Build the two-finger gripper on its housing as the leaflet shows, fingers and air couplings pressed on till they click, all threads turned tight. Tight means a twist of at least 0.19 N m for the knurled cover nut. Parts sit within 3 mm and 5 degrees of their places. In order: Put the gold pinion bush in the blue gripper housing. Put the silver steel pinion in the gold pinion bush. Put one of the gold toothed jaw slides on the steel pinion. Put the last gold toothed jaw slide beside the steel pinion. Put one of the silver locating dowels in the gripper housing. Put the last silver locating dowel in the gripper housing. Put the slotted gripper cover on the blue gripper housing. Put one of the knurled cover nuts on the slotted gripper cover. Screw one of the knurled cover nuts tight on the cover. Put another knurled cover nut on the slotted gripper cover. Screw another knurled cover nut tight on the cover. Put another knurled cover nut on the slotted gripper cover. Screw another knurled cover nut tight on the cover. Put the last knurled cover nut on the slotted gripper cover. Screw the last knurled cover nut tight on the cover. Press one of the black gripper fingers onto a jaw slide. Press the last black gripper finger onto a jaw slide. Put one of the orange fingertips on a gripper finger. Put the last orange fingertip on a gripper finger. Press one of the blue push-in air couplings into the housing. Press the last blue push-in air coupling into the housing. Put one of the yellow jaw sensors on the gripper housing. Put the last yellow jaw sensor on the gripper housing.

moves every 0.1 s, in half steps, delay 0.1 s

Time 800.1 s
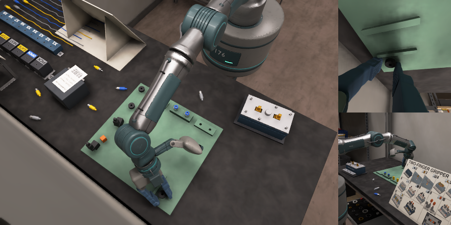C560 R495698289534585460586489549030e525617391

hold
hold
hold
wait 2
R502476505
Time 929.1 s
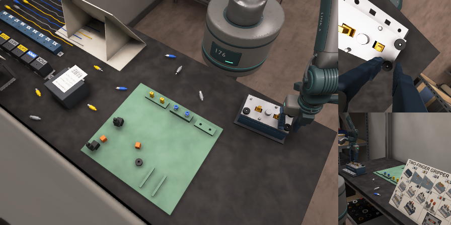C560 R603682340513599497598487486030e587552411

R496498520500380500503
R492498519500380500500
R490498518500382500500
R486496515502382501500
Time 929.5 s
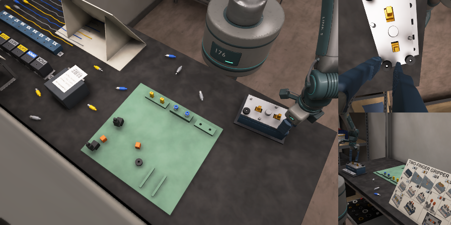C560 R601682344510599508576487564033e588554409

R483498512501382501500
R481502508501382502500
R482506503500382500500
R482506499500382502500
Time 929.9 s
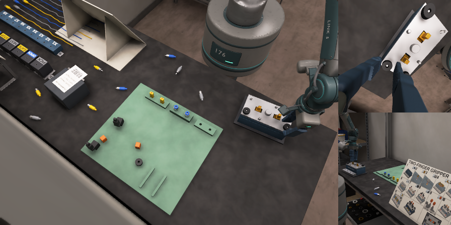C560 R598682345501599513503487599033e589555408

R482506496500384502500
R485504494500384502500
R490502493499404502467
R498498496499446502500
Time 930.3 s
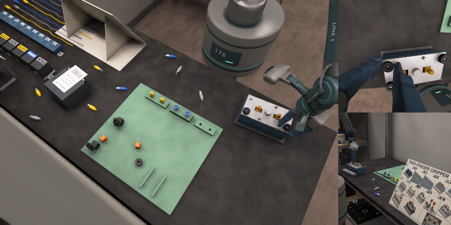C560 R595684344490599510429486569033e591556407

R503498497
hold
hold
hold
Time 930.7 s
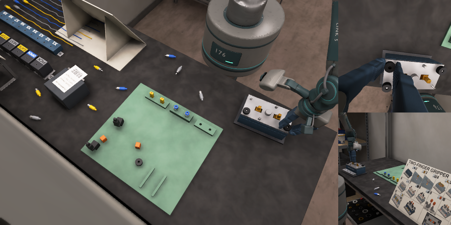C560 R595684343488599508420486558023e592556407

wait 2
R501498507499548498500
R506498511499594498500
R508498511500618500500
R511498509501620498500
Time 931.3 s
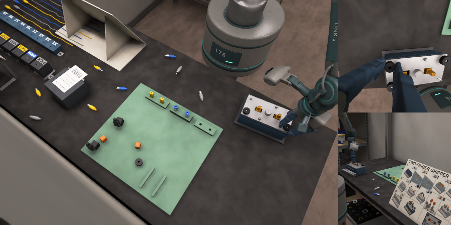C560 R596684343492599510441487580023e591556407

R510498506501620498500
R512496504502620498500
R510496502502620498500
R510496499501620498500
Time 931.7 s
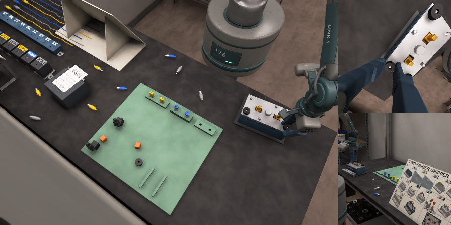C560 R599684344502599512520487597023e589556406

R508496498502620499500
R506496495502622499500
R504496495501622498500
R503496495501620498500
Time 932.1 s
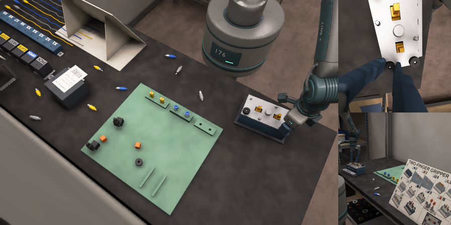C560 R601684342511599506586487550023e587555408

R500496494501620498500
R496496494500620498500
R495496495500620498500
R492496497499620498500
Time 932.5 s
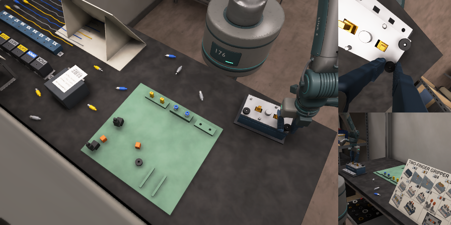C560 R601684339512599495594487470023e587553410

R492496498499618498500
R490496499499616499500
R489496502498616499500
R488496504499616497500
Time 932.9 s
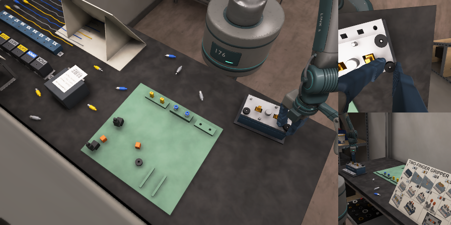C560 R599684337505599487542486410023e588552412

R489496506498614498500
R488496508500614500500
R490496510500616500500
R491496513500616500510
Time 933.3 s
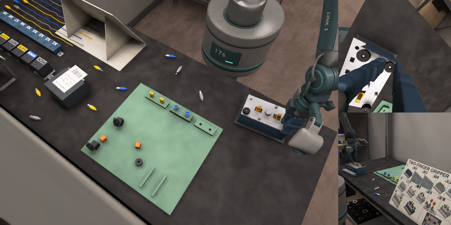C560 R596684338495599487464486408023e590552412

R494496512500586500506
R498496509500542500500
R499498504
hold
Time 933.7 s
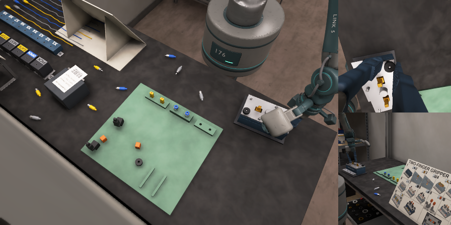C560 R595684339489599491419486443029e592553411

R503492499500466500500
R505486491500420500500
R509484487500390500500
R513486490499384501500
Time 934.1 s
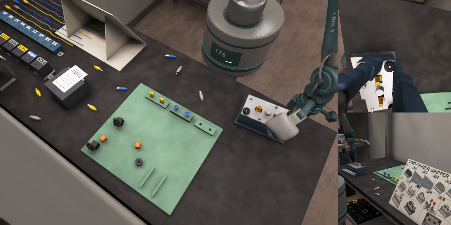C560 R595683338491599489435486425029e591552412

R516492495497384499500
R516494503499384498500
R515496506500384498500
R516496509498384500500
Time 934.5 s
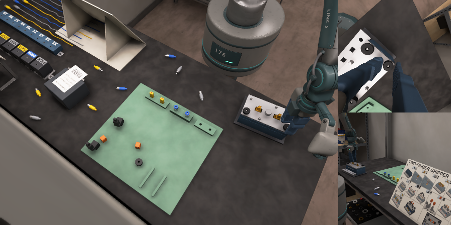C560 R598682336501599486511486402029e589551413

R515496512498384499500
R512496515500382500500
R509498517501380498504
R506498521502378499500
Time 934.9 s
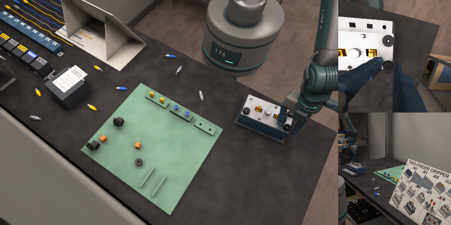C560 R601682338510599491580486442029e588551412

R505498522500378500500
R499496521500378500500
R495498520500380500500
R488502520502380500500
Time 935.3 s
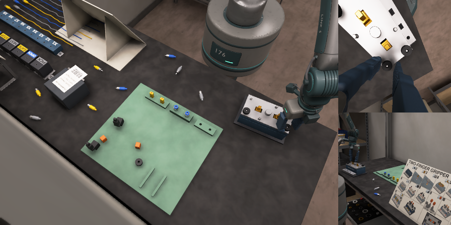C560 R602682342513599502596487523033e587553410

R487506516502380501500
R484506513502380501500
R483506511500380500500
R481504507500378500500
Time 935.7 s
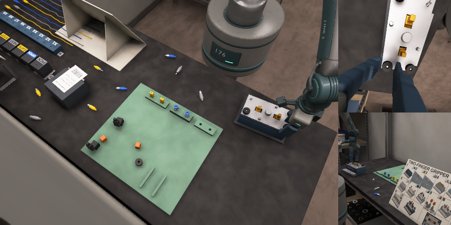C560 R600683345506599511546487588033e588555408

R486502502501400502467
R494500499500446502500
R498498498
hold
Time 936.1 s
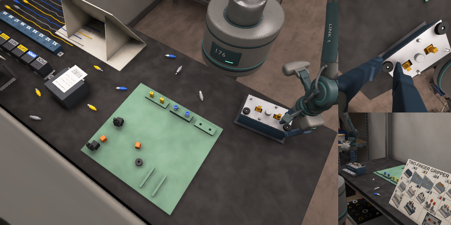C560 R597684344498599513481487597026e590556407

hold
hold
hold
R503496507500546500500
R509496505500592500500
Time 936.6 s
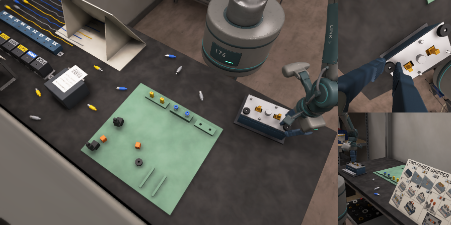C560 R597684344498599513482487598023e590556406

R512496503500616500500
R512496500500618500500
R510496498501618497500
R510496496501618497500
